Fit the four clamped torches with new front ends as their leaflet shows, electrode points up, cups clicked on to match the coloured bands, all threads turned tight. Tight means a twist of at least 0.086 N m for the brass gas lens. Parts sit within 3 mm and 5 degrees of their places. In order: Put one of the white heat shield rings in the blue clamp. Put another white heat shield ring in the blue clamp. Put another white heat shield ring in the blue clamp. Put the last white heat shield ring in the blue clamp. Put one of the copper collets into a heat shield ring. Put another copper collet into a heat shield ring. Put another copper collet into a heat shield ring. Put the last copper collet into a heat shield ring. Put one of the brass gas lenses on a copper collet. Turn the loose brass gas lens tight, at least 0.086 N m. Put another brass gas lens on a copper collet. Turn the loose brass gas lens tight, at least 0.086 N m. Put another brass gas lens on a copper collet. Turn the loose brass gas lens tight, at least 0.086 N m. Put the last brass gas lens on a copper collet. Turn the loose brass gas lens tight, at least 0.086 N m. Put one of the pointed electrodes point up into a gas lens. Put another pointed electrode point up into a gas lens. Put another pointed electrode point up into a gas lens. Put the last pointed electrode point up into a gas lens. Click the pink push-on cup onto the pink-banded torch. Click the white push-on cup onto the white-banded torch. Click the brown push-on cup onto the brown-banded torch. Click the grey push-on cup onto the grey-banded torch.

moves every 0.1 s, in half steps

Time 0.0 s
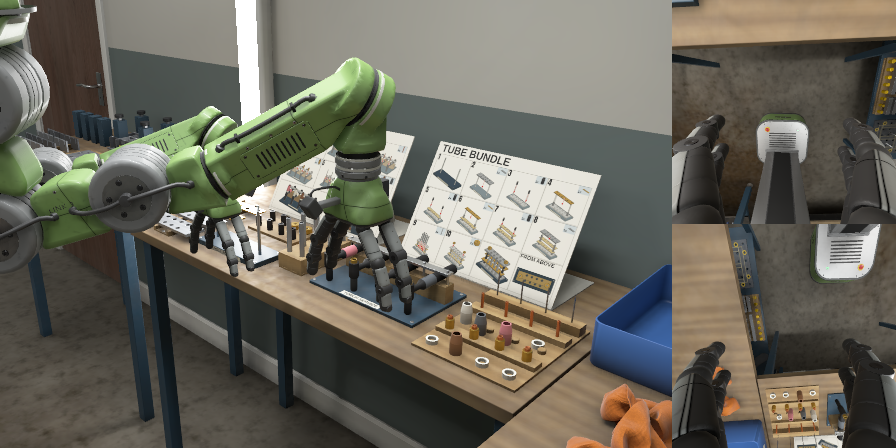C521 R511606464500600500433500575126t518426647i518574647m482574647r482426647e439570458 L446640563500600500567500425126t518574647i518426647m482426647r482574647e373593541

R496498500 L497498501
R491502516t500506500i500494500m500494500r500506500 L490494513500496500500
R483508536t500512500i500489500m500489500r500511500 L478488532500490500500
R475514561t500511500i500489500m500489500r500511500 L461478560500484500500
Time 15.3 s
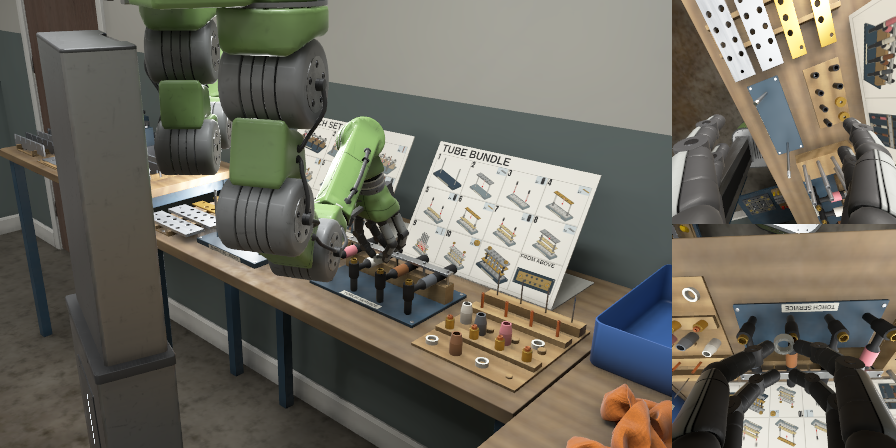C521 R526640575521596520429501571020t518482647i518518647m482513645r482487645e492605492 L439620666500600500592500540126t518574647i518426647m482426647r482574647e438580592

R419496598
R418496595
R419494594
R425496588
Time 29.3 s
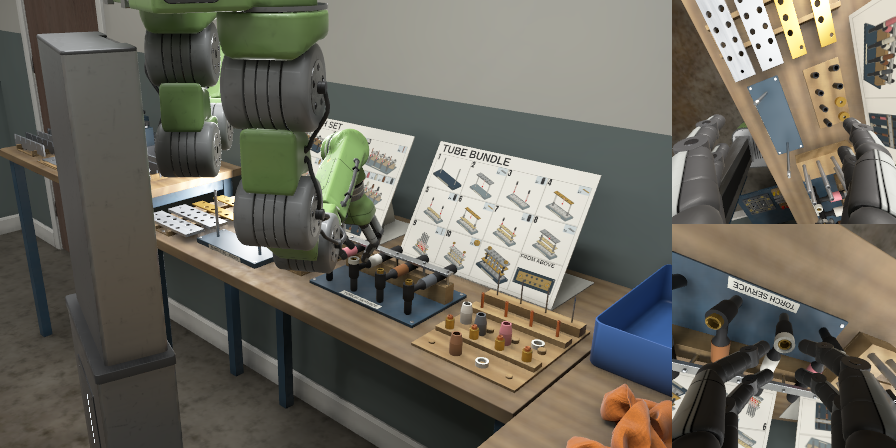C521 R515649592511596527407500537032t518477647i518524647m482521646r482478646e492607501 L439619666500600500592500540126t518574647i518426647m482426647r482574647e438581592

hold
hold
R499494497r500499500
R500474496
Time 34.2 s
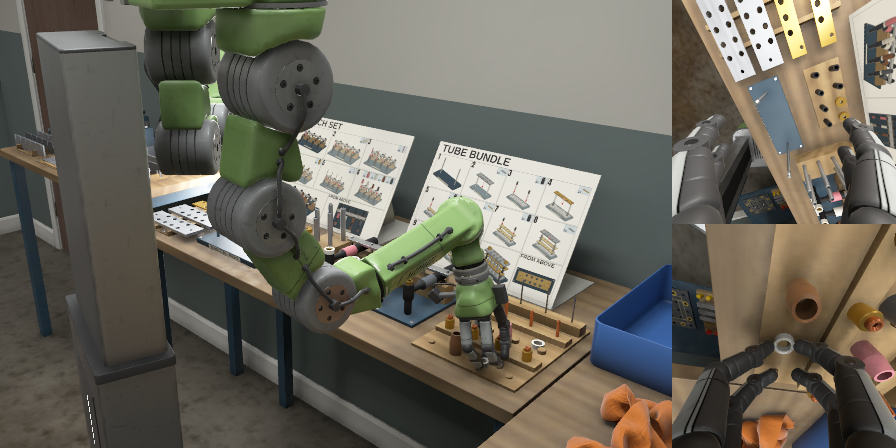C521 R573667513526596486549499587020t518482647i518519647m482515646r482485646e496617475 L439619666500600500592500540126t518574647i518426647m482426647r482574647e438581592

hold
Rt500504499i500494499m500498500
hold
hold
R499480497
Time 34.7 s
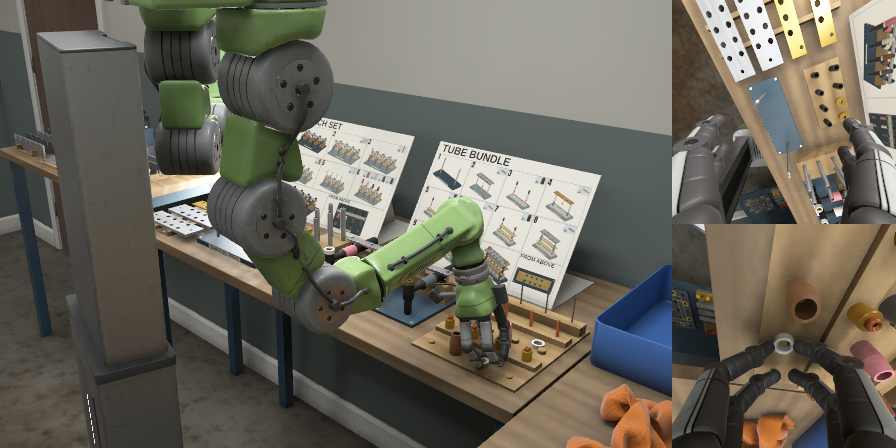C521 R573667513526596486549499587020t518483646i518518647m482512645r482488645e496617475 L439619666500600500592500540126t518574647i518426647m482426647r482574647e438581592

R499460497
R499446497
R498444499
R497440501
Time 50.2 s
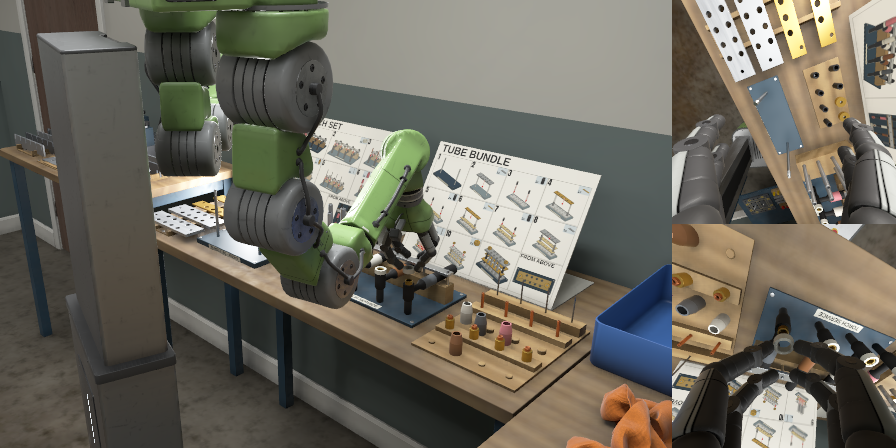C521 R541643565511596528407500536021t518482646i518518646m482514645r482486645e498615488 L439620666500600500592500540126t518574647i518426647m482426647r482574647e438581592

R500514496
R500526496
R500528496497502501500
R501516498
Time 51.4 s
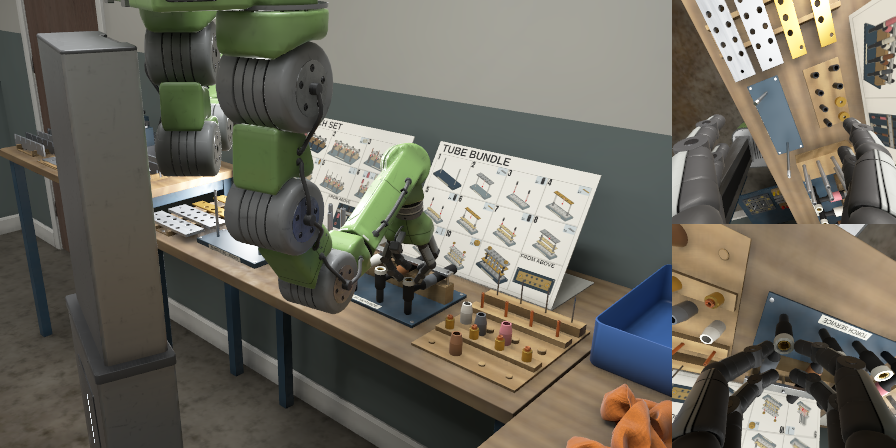C521 R542649565511596527407500537022t518482646i518519647m482514645r482486645e497616487 L439619666500600500592500540126t518574647i518426647m482426647r482574647e438581592

Rt500498500i500502500m500502500r500498500
Rt500497500i500502500m500503500r500497500
Rt500497500i500503500m500504500r500496500
Rt500497500i500503500m500507501r500494501
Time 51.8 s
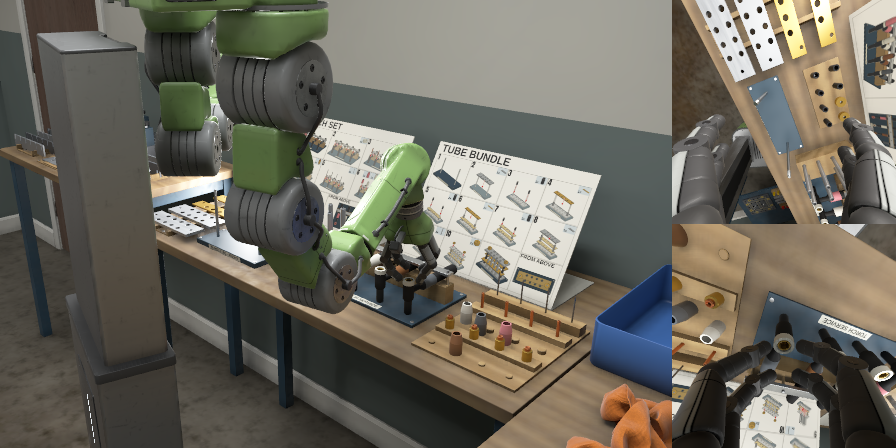C521 R542649565511596527407500537027t518479646i518521647m482516645r482483645e497616487 L439619666500600500592500540126t518574647i518426647m482426647r482574647e438581592

Rm500507501r500494501
Rt500498500r500495501
Rm500503501
hold
hold
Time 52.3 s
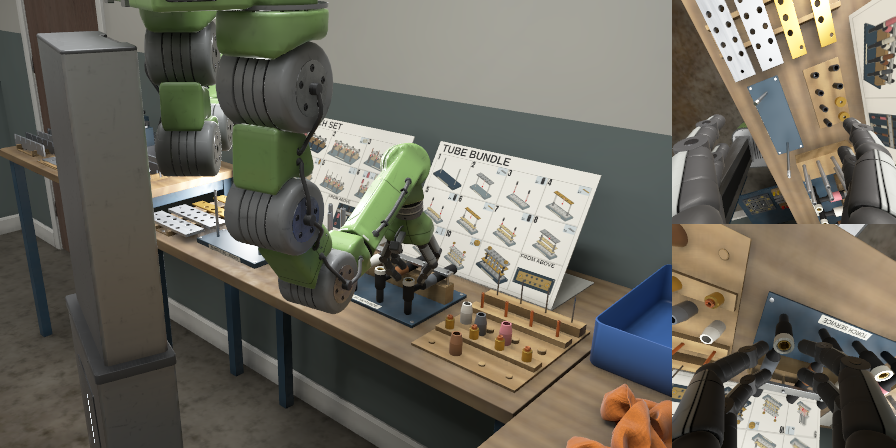C521 R542649565511596527407500537032t518476646i518523647m482523647r482477646e497616487 L439619666500600500592500540126t518574647i518426647m482426647r482574647e438581592

R499488497t500505500i500495500m500495500r500504500
R499468497
R515454498500504500500t500505500i500495500m500495500r500504500
R540450498501508498500t500502500i500499500m500499500r500501500
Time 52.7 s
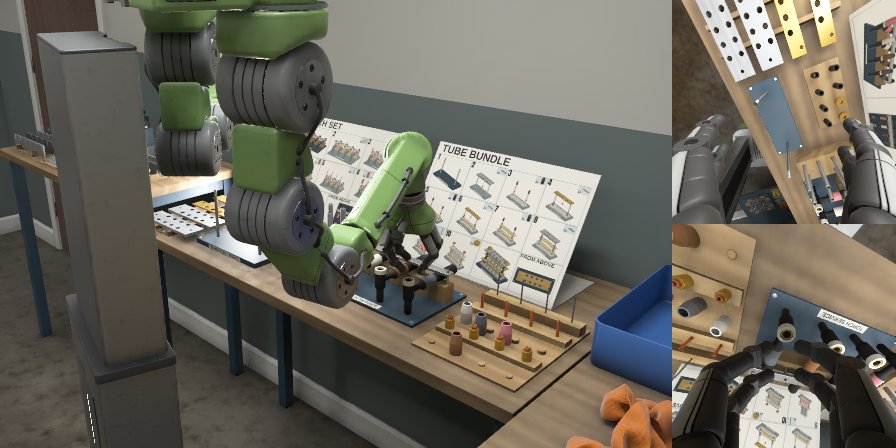C521 R544643565511596527408500538022t518481646i518519647m482519647r482481646e498615488 L439619666500600500592500540126t518574647i518426647m482426647r482574647e438581592

R571464502503518499500t500503499i500494498m500495498r500505499
R597488504504530498500t500502500i500498500m500498500r500502500
R615508503505538496500i500497499m500497499r500502499
R617516502507540497500t500502499i500497499m500496499r500503499
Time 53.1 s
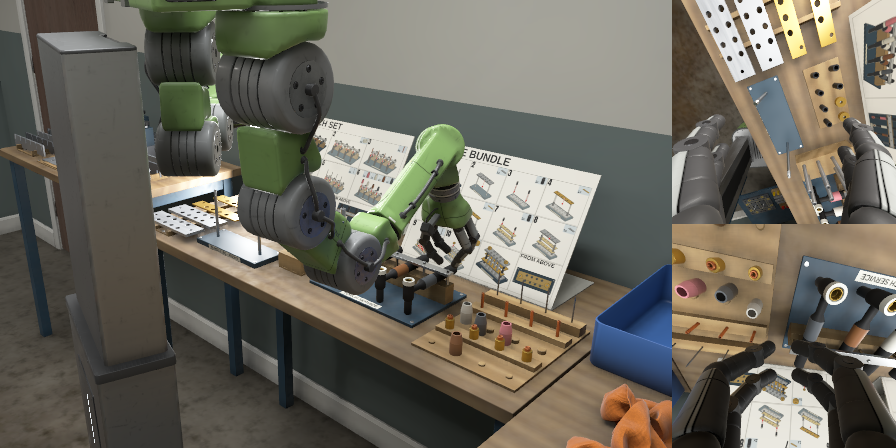C521 R564641566518595526418500557016t518483646i518516646m482516646r482483646e506611494 L439620666500600500592500540126t518574647i518426647m482426647r482574647e438581592

R607524500505536496500t500501500i500499500m500499500r500501500
R588538501505528496500t500502499i500497499m500497499r500503499
R560546501502516497500m500498500
R531546500t500499501i500502501m500502501r500499501
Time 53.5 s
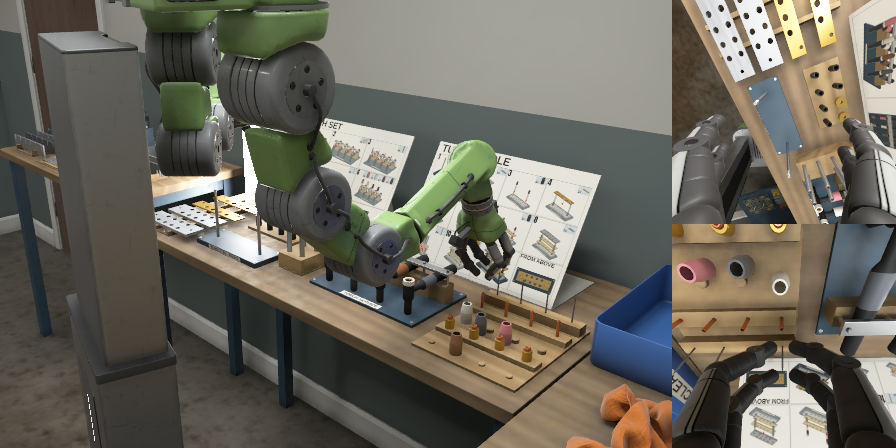C521 R581649567523594524428500570012t518485645i518513645m482513645r482486645e514609498 L439619666500600500592500540126t518574647i518426647m482426647r482574647e438581592

R508534498501502498500
R499520497
R499508497
hold
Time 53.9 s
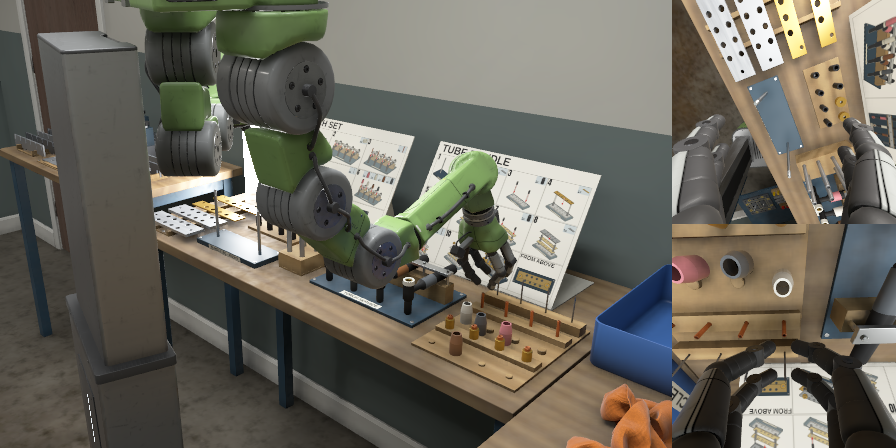C521 R581653567524594524429500570016t518484647i518516646m482516646r482484646e514610497 L439619666500600500592500540126t518574647i518426647m482426647r482574647e438581592

hold
hold
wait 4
R498514499
R498528499
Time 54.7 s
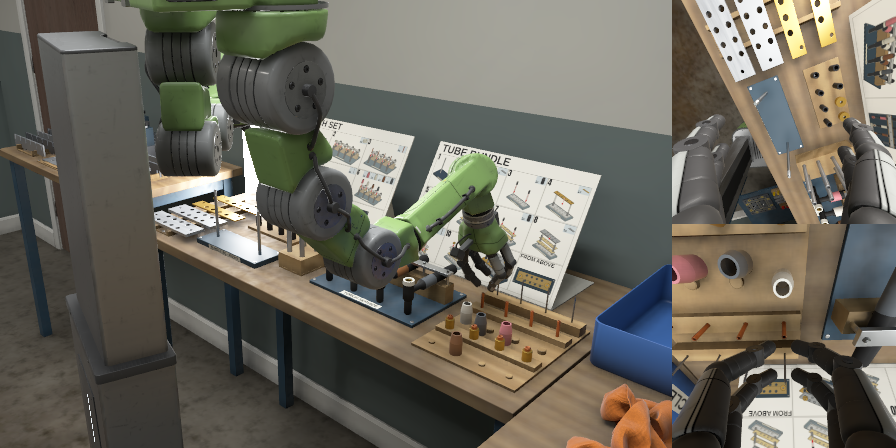C521 R581655567524594524429500570016t518484647i518516646m482516646r482484646e514610497 L439619666500600500592500540126t518574647i518426647m482426647r482574647e438581592

R497534498
R499526497
R498516496
R499504497
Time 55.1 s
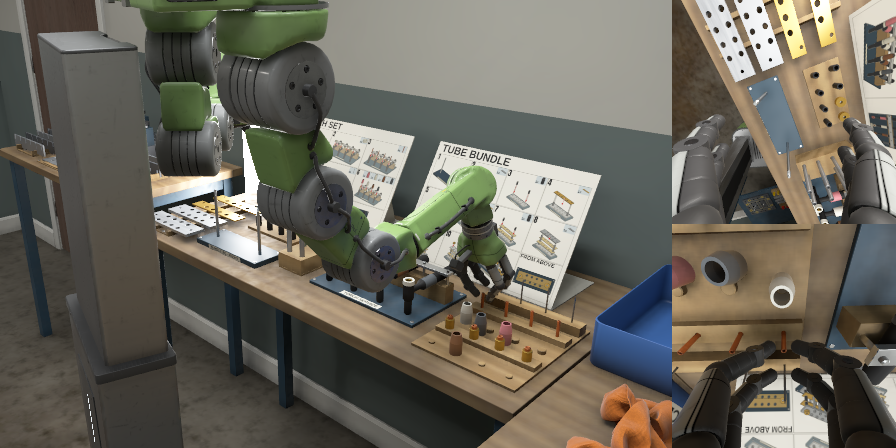C521 R581660567524594524429500570016t518484647i518516646m482516646r482484646e513611497 L439619666500600500592500540126t518574647i518426647m482426647r482574647e438581592

hold
Rt500503500i500498500m500498500r500502500
Rt500505500i500496500m500496500r500504500
Rt500505500i500495500m500496500r500504500
Rt500505500i500495500m500496500r500504500
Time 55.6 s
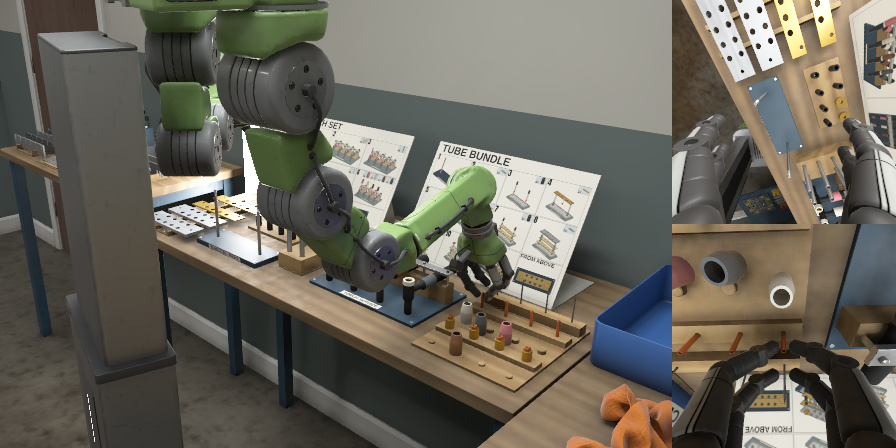C521 R581660567524594524429500570009t518488647i518513646m482513646r482487646e513611496 L439619666500600500592500540126t518574647i518426647m482426647r482574647e438581592

Rt500505500i500495500m500496500r500504500
Rt500505500i500495500m500496500r500504500
Rt500500499i500500499m500496500r500505500
Ri500500499m500495500r500505500
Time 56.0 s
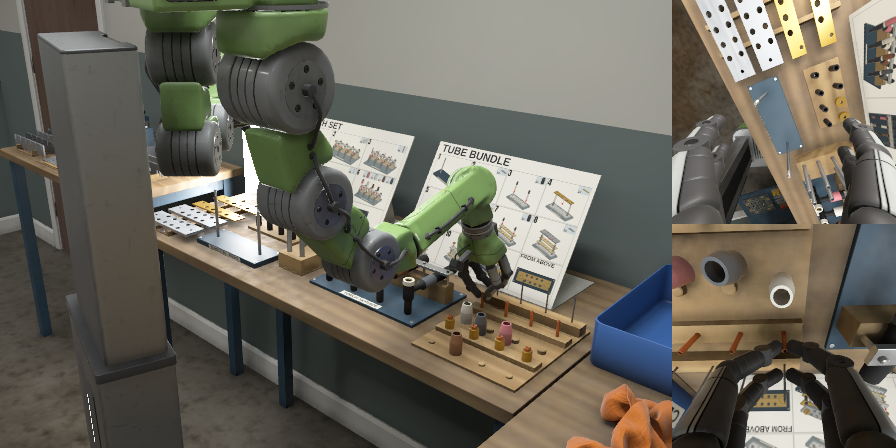C521 R581660567524594524429500570004t518491647i518511647m482508646r482491646e513611496 L439619666500600500592500540126t518574647i518426647m482426647r482574647e438581592

Rt500500499r500505500
Rt500505499i500494499m500498499r500502499
Rm500498498r500502498
hold
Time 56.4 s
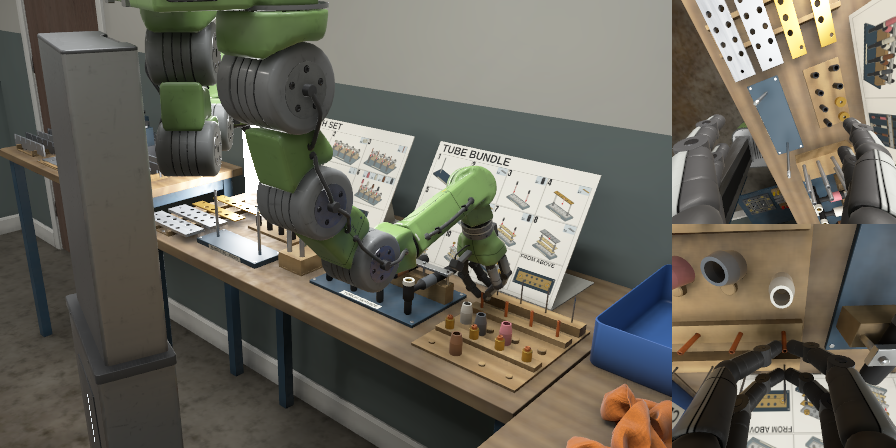C521 R581660567524594524429500570003t518491647i518510647m482507647r482493647e513611496 L439619666500600500592500540126t518574647i518426647m482426647r482574647e438581592

Ri500495498
hold
hold
R499480497
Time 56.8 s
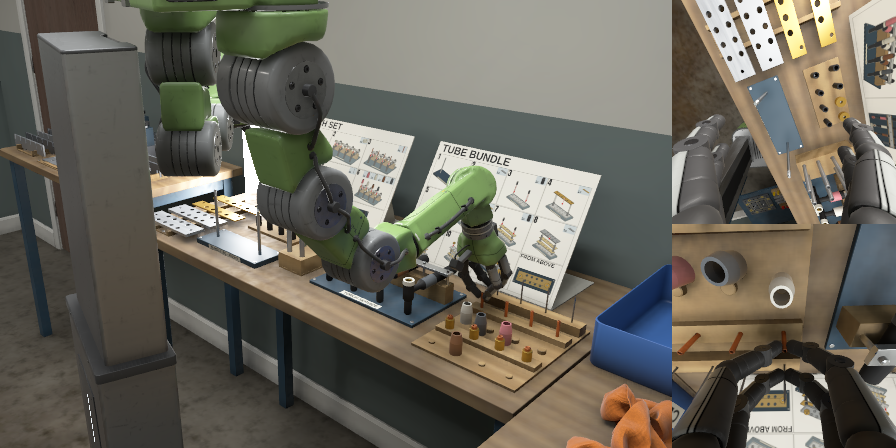C521 R581660567524594524429500570003t518492647i518510647m482507646r482493646e513611496 L439619666500600500592500540126t518574647i518426647m482426647r482574647e438581592

R499460497
R499446497
R498446496
R497442498
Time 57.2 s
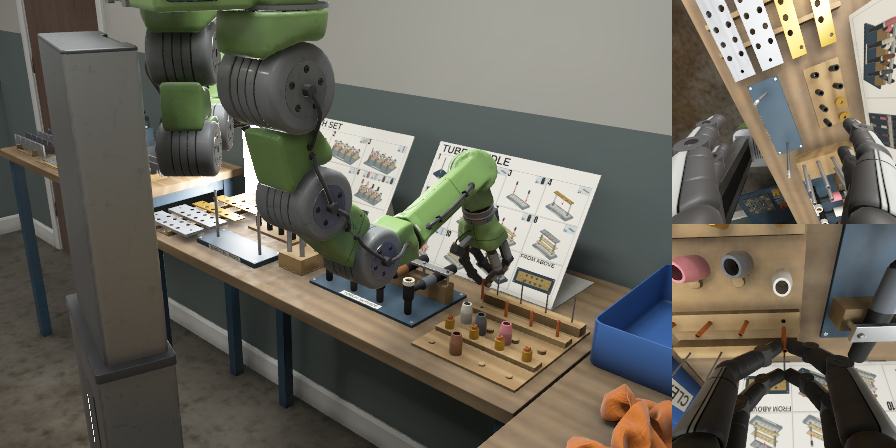C521 R581651567524594524429500570002t518492647i518510647m482507646r482493646e514610497 L439619666500600500592500540126t518574647i518426647m482426647r482574647e438581592

R492440502
R475438511
R454442519
R425460532
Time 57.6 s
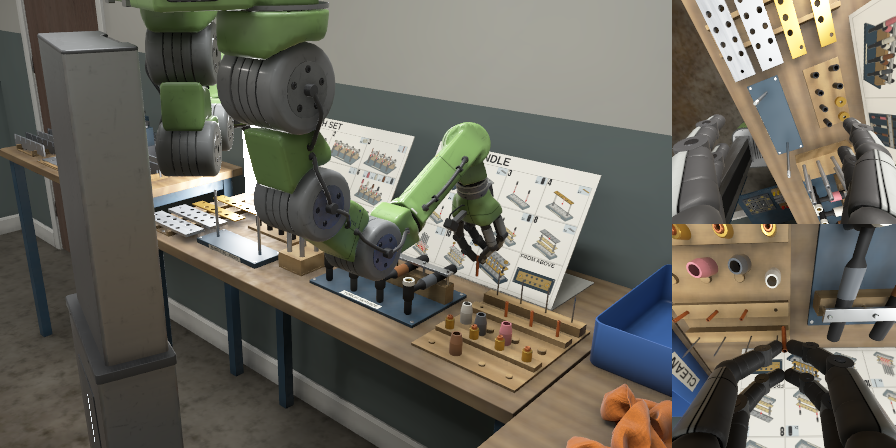C521 R576639570524594525429500570002t518492647i518510647m482507646r482493646e514608500 L439619666500600500592500540126t518574647i518426647m482426647r482574647e438581592

R400480543
R387490549
R384496550
R385496553
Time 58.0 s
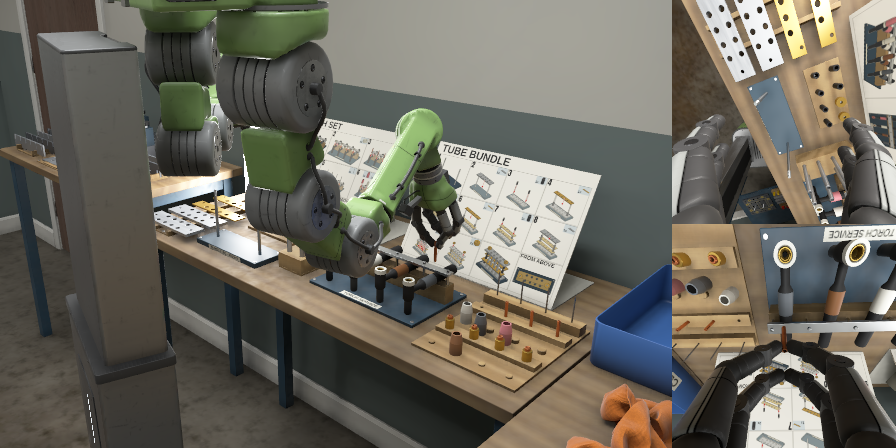C521 R557636578525594524429500570002t518492647i518510647m482507646r482493646e505608503 L439619666500600500592500540126t518574647i518426647m482426647r482574647e438581592

R386496551
R386496551
R384496550
R383496552
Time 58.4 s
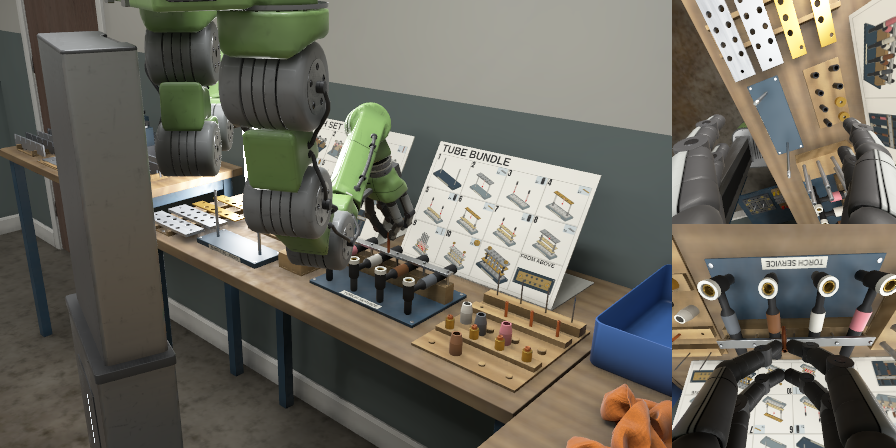C521 R531636591525594524429501570002t518492647i518510647m482507646r482493646e496608507 L439619666500600500592500540126t518574647i518426647m482426647r482574647e438581592

R386494551
R387496549
R396498545
R423506531
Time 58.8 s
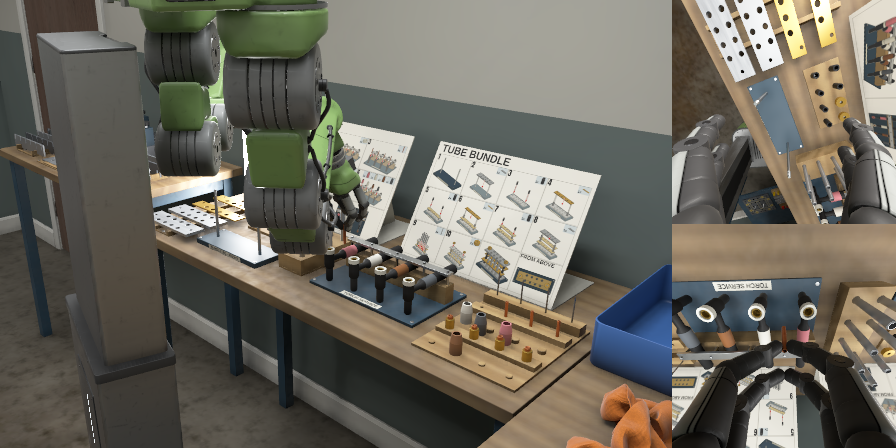C521 R511635600525594524429501570002t518492647i518510647m482507646r482493646e488605515 L439620666500600500592500540126t518574647i518426647m482426647r482574647e438581592

R455516517
R480514507
R493508500
hold
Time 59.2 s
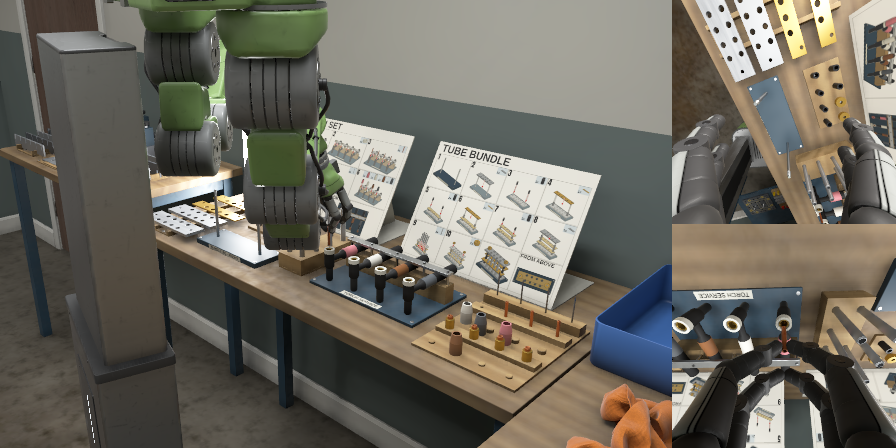C521 R502638604524594524429500570002t518492647i518510647m482507646r482493646e486604516 L439619666500600500592500540126t518574647i518426647m482426647r482574647e438581592

R499500497
hold
hold
hold
hold
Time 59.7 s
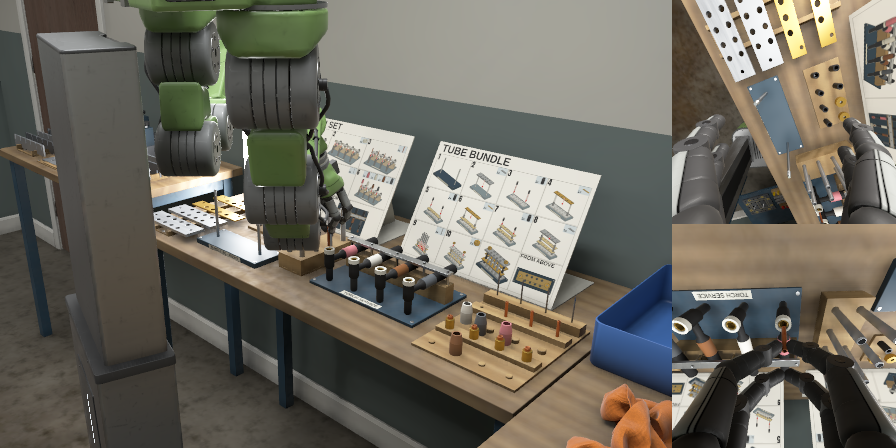C521 R502638605524594524429500570002t518492647i518510647m482507646r482493646e486604516 L439620666500600500592500540126t518574647i518426647m482426647r482574647e438581592

hold
hold
R500504496503500499500
R500510496504500500500
R499514495
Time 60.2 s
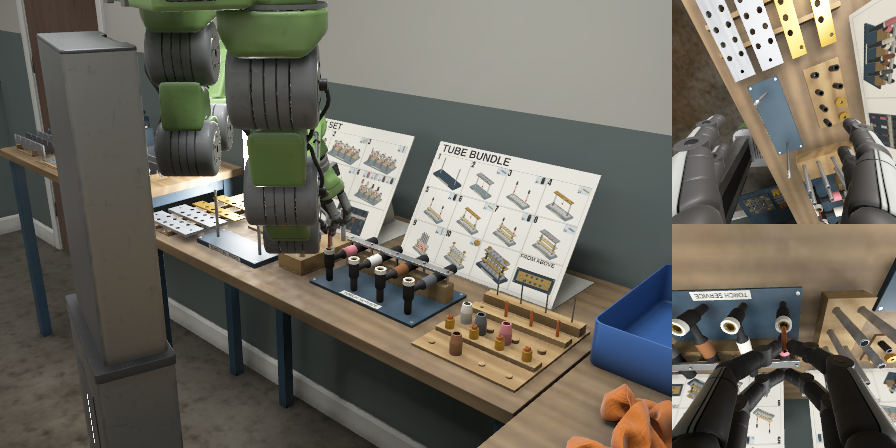C521 R502639604524594526429499570002t518492647i518510647m482507646r482493646e486605515 L439620666500600500592500540126t518574647i518426647m482426647r482574647e438581592

R499514495
R500516496
R499520497
R499524497
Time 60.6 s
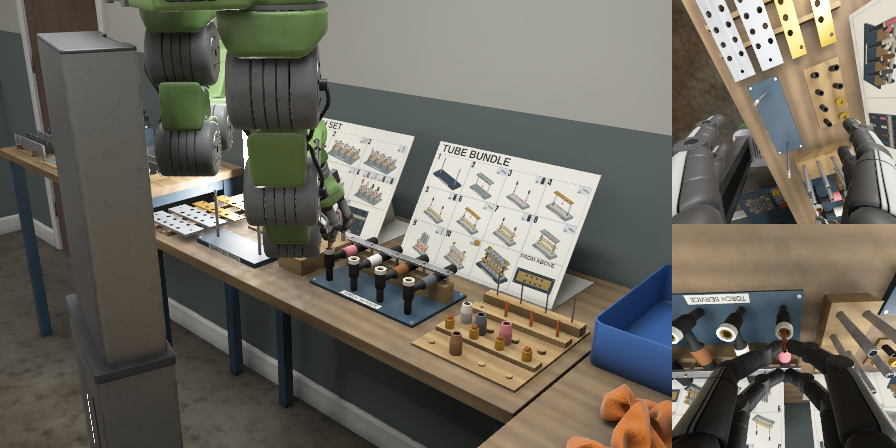C521 R502643604524594526429499570002t518492647i518510647m482507646r482493646e486607514 L439619666500600500592500540126t518574647i518426647m482426647r482574647e438581592

R499522497
R499514497
hold
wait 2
Rt500502499i500497499m500499499r500501499
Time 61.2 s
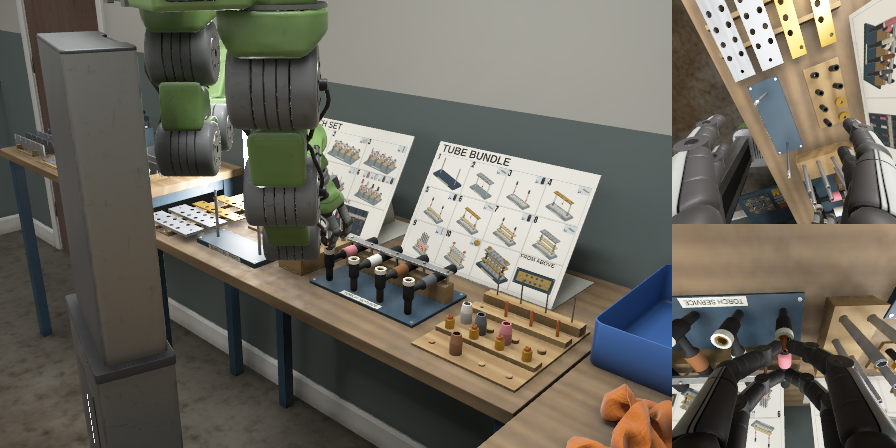C521 R502646604524594526429499570002t518492647i518510647m482507646r482493646e486608513 L439619666500600500592500540126t518574647i518426647m482426647r482574647e438581592

Rt500500499i500499500m500499500r500501500
Rt500499500i500501500m500501500r500499500
Rt500498500i500502500m500502500r500498500
Rt500498500i500503500m500503500r500497500
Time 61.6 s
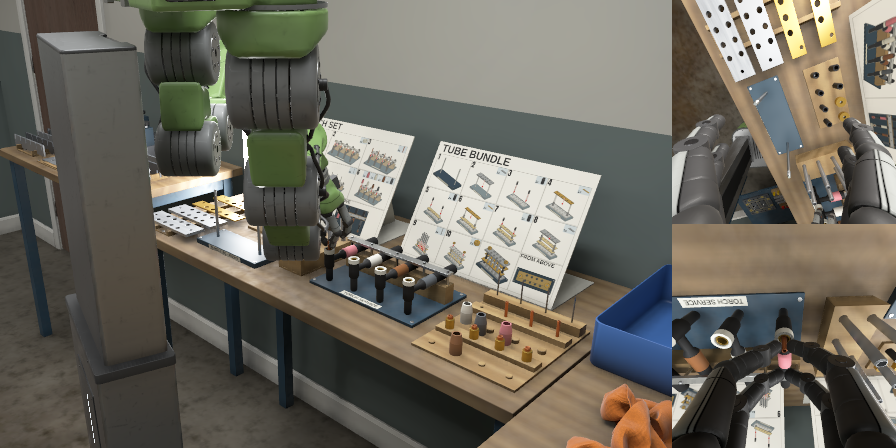C521 R502646604524594526429499570005t518490647i518511647m482508646r482492646e486608513 L439620666500600500592500540126t518574647i518426647m482426647r482574647e438581592

Rt500497500i500503500m500503500r500497500
Rt500494500i500505500m500507501r500493501
hold
hold
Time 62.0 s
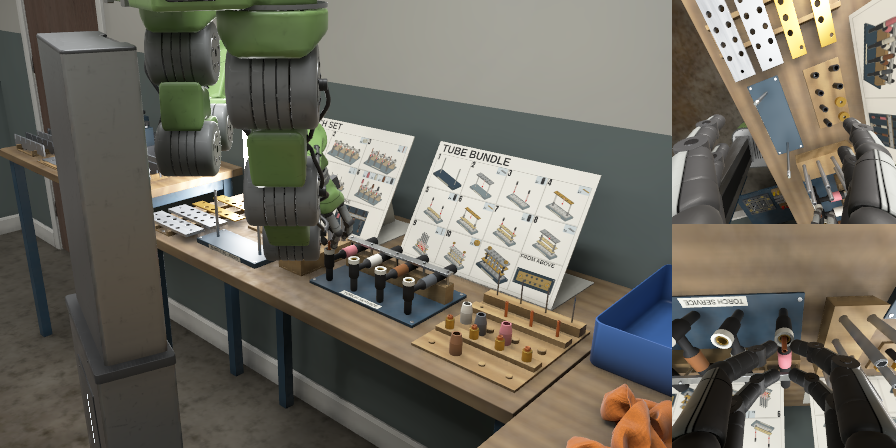C521 R502646604524594526429499570015t518485647i518516647m482514647r482486647e486608513 L439619666500600500592500540126t518574647i518426647m482426647r482574647e438581592

Rr500497500
Rm500501500
Rm500501500
Ri500500499
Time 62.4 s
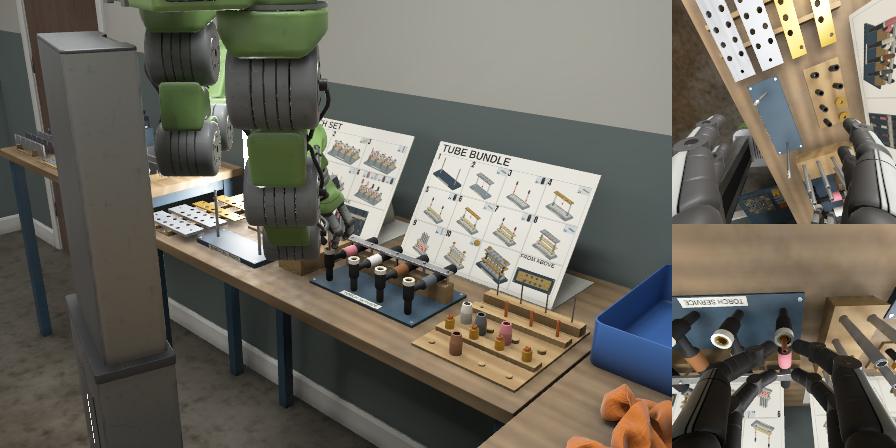C521 R502646604524594526429499570018t518484647i518517647m482516647r482484647e486608513 L439619666500600500592500540126t518574647i518426647m482426647r482574647e438581592

hold
R499486497
R499466497
R510446492
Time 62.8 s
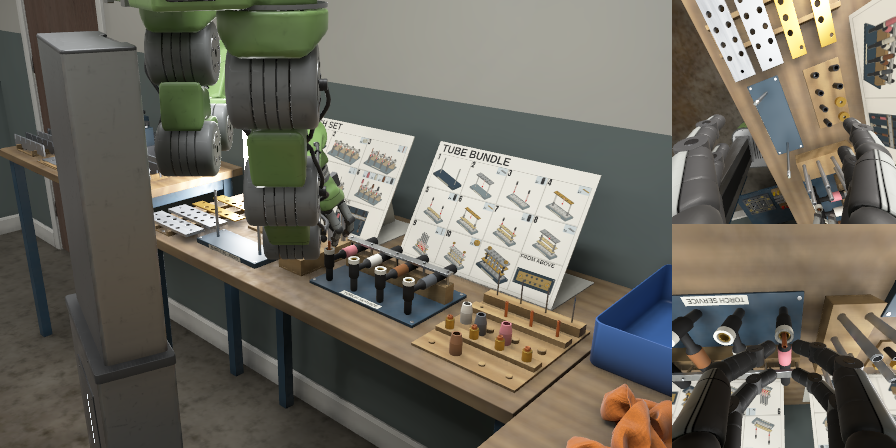C521 R502643604524594526429499570017t518484647i518517646m482516647r482483647e486607514 L439619666500600500592500540126t518574647i518426647m482426647r482574647e438581592

R526436483
R553448469
R584474452
R606496442
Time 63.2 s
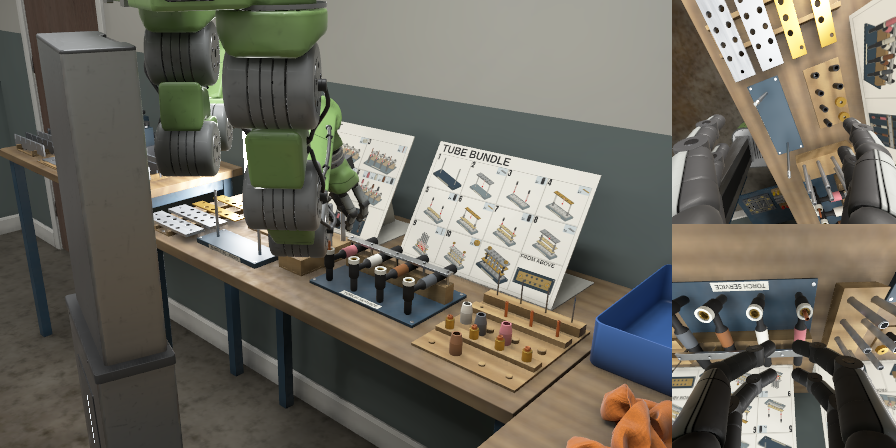C521 R512634599524593526429498570017t518484647i518517646m482516647r482483647e490606512 L439620666500600500592500540126t518574647i518426647m482426647r482574647e438581592

R613506439
R613506439498500499500
R611506438
R608506439
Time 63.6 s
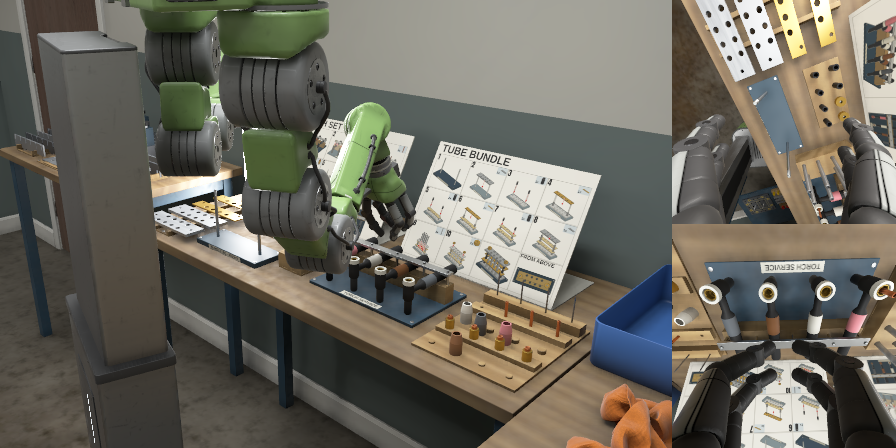C521 R536635587523594526428498570017t518484647i518517646m482516647r482483647e498609504 L439619666500600500592500540126t518574647i518426647m482426647r482574647e438581592

R611506438
R611506438
R613506439
R611506438
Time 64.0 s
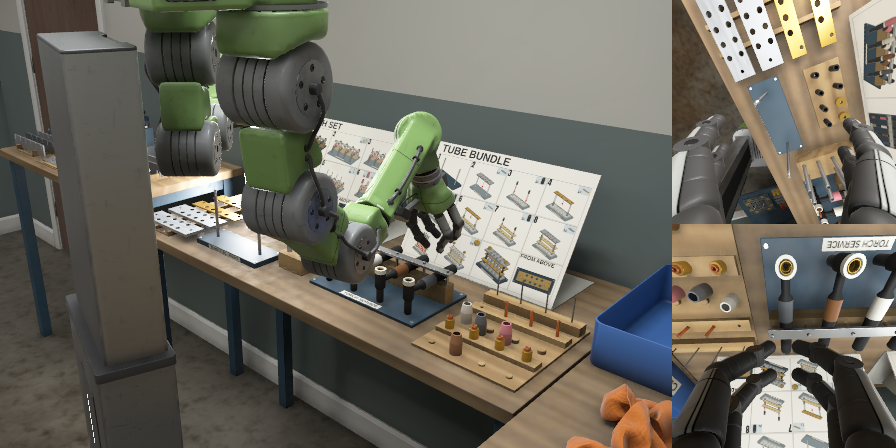C521 R559637574523594526428498570017t518484647i518517646m482516647r482483647e506610499 L439619666500600500592500540126t518574647i518426647m482426647r482574647e438581592

R611506438
R607510440498502499500
R604516443
R587532452499500497500
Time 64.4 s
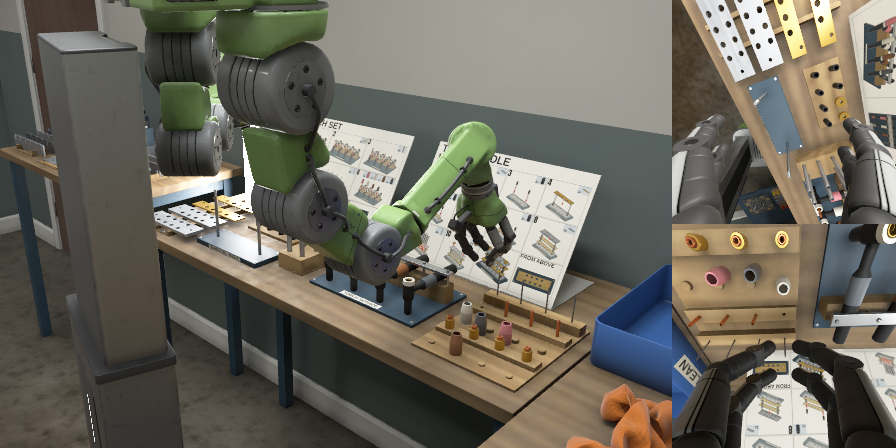C521 R581639563523594525429499570017t518484647i518517646m482516647r482483647e515608496 L439619666500600500592500540126t518574647i518426647m482426647r482574647e438581592

R564550463499500497500
R539558477
R516554489
R503538495
